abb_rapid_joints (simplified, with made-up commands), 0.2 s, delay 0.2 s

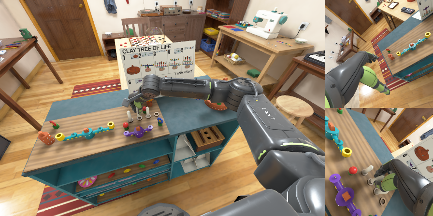R joints 81 29 -87 95 56 -61 44, 554 -40 74, 1 -1 -100, 89 46 0, 8, tips 15 35 125, 24 57 125, 7 59 126, -9 41 58, -21 40 53. L joints 114 93 -83 122 87 -84 29, 377 399 264, 1 0 -100, -100 0 -1, 96, tips 15 12 123, 21 -106 124, 4 -106 125, -13 -107 122, -28 -104 102. Torso joints 343. Base. Camera 100 -23 534, 67 -21 -71, -30 -95 0
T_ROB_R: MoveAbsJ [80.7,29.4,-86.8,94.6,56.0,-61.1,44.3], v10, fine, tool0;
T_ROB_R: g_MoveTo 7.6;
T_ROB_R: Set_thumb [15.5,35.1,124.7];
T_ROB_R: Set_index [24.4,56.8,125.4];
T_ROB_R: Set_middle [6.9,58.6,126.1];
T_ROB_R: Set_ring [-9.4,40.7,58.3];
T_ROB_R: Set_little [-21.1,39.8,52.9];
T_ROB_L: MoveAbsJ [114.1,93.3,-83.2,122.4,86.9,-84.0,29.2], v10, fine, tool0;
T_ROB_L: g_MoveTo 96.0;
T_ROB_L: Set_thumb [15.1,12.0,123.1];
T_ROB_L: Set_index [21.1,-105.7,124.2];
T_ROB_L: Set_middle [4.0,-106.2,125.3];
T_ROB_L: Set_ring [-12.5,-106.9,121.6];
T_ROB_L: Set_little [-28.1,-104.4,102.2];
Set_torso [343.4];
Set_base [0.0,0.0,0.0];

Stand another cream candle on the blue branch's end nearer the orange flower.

T_ROB_R: MoveAbsJ [88.6,35.9,-81.8,98.4,64.9,-69.5,42.8], v300, fine, tool0;
T_ROB_R: g_MoveTo 0.0;
T_ROB_R: Set_thumb [15.9,48.7,120.3];
T_ROB_R: Set_index [22.4,50.8,123.4];
T_ROB_R: Set_middle [6.3,50.8,122.9];
T_ROB_R: Set_ring [-9.9,41.5,56.7];
T_ROB_R: Set_little [-20.9,40.3,51.8];
T_ROB_L: MoveAbsJ [113.9,93.5,-83.5,122.7,86.7,-83.6,29.3], v10, fine, tool0;
Set_torso [346.0];
Set_base [0.0,0.2,0.0];
